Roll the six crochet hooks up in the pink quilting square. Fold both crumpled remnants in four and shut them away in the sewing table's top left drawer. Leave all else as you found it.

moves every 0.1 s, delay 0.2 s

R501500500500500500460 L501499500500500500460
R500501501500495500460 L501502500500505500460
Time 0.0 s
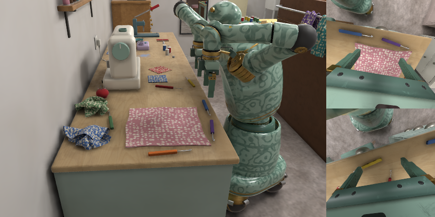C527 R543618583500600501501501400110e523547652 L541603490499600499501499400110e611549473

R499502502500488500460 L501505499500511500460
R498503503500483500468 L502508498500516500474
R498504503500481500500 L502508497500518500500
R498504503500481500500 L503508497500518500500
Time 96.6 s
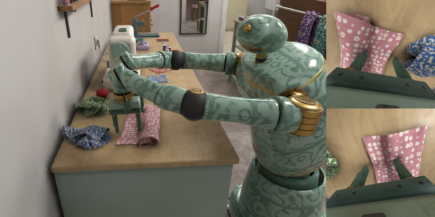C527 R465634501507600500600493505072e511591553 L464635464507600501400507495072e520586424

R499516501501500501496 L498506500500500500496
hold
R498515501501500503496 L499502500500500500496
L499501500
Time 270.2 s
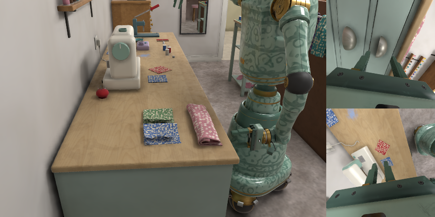C527 R516547662474596500595526484020e573519716 L569662491400505492495400500058e620590478

L495498500500500501500
hold
L501500500
L499500500
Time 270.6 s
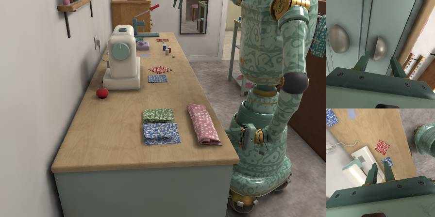C527 R516547662474596500595526484020e573519716 L562661491400502492498400500058e617590478

L494500499
L489500498
L487500498
L487500498
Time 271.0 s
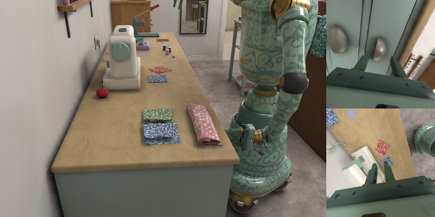C527 R516547662474596500595526484020e573519716 L561661491400502492498400500058e617590479

L487500498
L488500498
L492500499
hold
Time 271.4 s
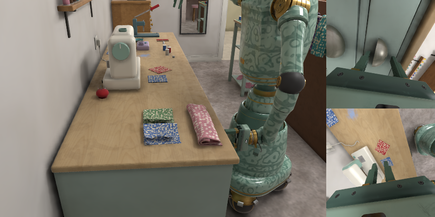C527 R516547662474596500595526484020e573519716 L555661490400502491498400500058e614590479

hold
L499500500500500500460
L499500500500500500460
L499500500500500499460
L499498500500500500462
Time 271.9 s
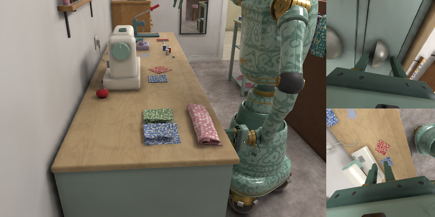C527 R516546662474596500595526484020e573519716 L554661490400501492499400500058e613590479

hold
hold
hold
hold
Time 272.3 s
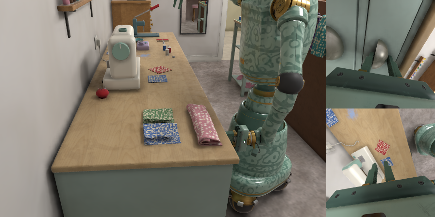C527 R516546662474596500595526484020e573519716 L554661490400500491499400501038e614591480

L505499500e498497497
L511499501
L516499501
L517499502
L518499502
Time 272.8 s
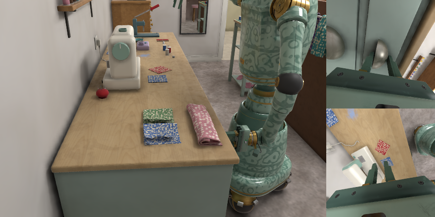C527 R515547662474597500595526484020e573519716 L556661490400499491501400501037e614591480

L517499501
L517499501
L515499501
L510499501
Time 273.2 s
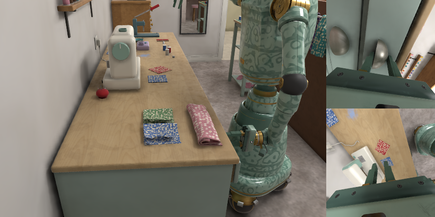C527 R515547662474597500595526484020e573519716 L563661491400498491501400502037e617592480

hold
L502499500
hold
L504499500
L513499501
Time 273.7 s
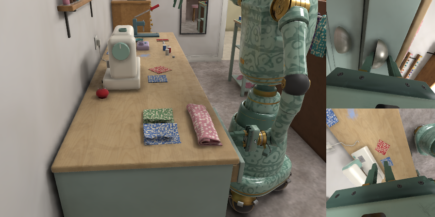C527 R515547662474597500595526484020e573519716 L566661491400498491501400502037e619592480

L524499502
L531499502
L532499503
L531498502
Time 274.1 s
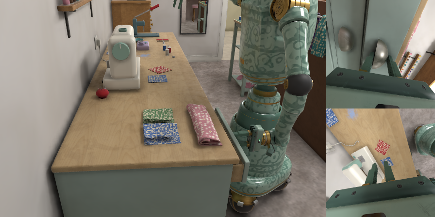C527 R515547662474597500595526484020e573519716 L572661492400498491502400502037e622592480

L531498502e511495496
L531498502e510495496
L531498502
L530498502
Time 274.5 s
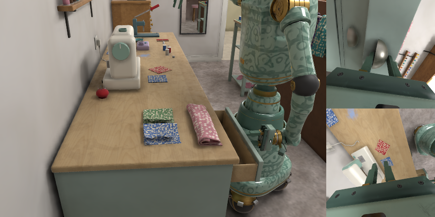C527 R515546662474597500595526484020e573519716 L584662493400498491502400502037e629593481

L530498502
L530498503
L530498503
L531498503
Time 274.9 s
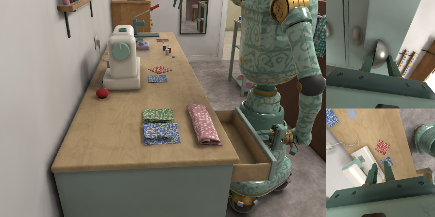C527 R515547662474597500595526484020e573519716 L597662494400498491502400501037e636594483

L529498502
L519498502
L508498501
hold
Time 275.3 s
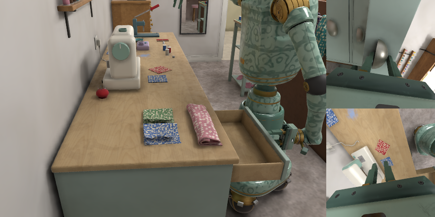C527 R516546662474597500595526484020e573519716 L608662495400498491502400501037e644594486

hold
L501498500502500496513
hold
hold
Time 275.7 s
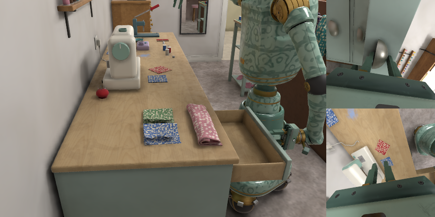C527 R516546662474597500595526484020e573519716 L609662495400498491502400502037e645594487

hold
hold
hold
hold
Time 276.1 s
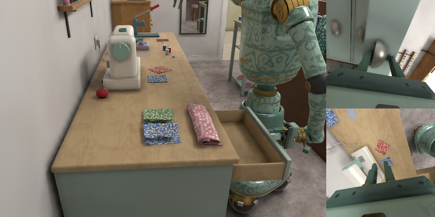C527 R516547662474597500595526484020e573519716 L609661495400501491499400500050e644593485

L510499501500500498500
L520496502500500497500
L525491502500500495500
L522486501501500493500e502485483
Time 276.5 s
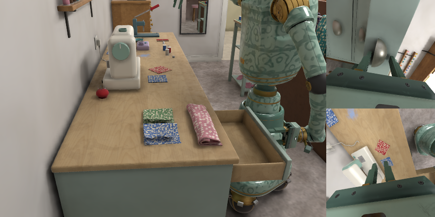C527 R516547662474597500595526484020e573519716 L612661495400504491496400500050e644592484

L513475500501501489500
L502460498501502486500
L500498501500500501500
hold
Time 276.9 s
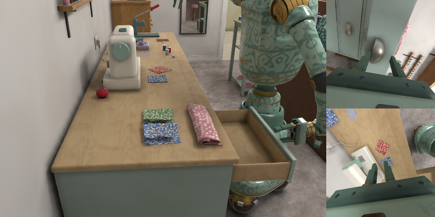C527 R515546662474597500595526484020e573519716 L619660495402515491485401498054e645588479

L501496501500499502505
L501496501500500502500
hold
hold
